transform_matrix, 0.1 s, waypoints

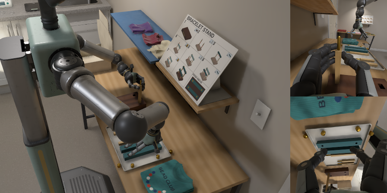R 373 -309 116, 0 27 -96, -100 1 0, 60, tips 0 -40 145, 23 102 130, 0 38 146, -23 103 129. L 506 117 152, 13 -99 1, -99 -13 -1, 9, tips 0 13 144, 23 -10 146, 0 -14 146, -23 -13 146. Base. Camera -17 -1105 1113, 33 72 -61, 92 -39 3
right matrix: -0.011 -1.000 -0.002 0.373 -0.962 0.010 0.274 -0.309 -0.274 0.005 -0.962 0.116; gripper: 0.060; thumb: 0.000 -0.040 0.145; index: 0.023 0.102 0.130; middle: 0.000 0.038 0.146; ring: -0.023 0.103 0.129
left matrix: -0.013 -0.992 0.127 0.506 0.008 -0.127 -0.992 0.117 1.000 -0.011 0.009 0.152; gripper: 0.009; thumb: 0.000 0.013 0.144; index: 0.023 -0.010 0.146; middle: 0.000 -0.014 0.146; ring: -0.023 -0.013 0.146
base: 0.000 0.000 0.000

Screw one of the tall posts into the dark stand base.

right matrix: -0.011 -1.000 -0.003 0.374 -0.962 0.010 0.274 -0.309 -0.274 0.006 -0.962 0.116; index: 0.023 0.103 0.129
left matrix: -0.008 -0.992 0.123 0.505 0.003 -0.123 -0.992 0.119 1.000 -0.008 0.004 0.140; gripper: 0.000; thumb: 0.000 -0.022 0.120; index: 0.023 0.010 0.136; middle: 0.000 0.008 0.136; ring: -0.023 0.009 0.136
